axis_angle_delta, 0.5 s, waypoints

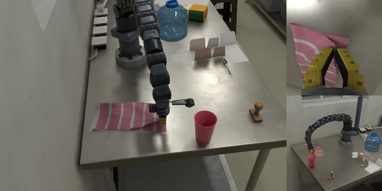R 412 -275 59, -17 23 -96, 57 -77 -29, 0. Camera 827 -797 791, -51 53 -68, 76 64 -7

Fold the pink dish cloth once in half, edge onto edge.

position: 0.0 -0.2 -0.1; rotation: -0.76 -0.43 -0.50 0.4
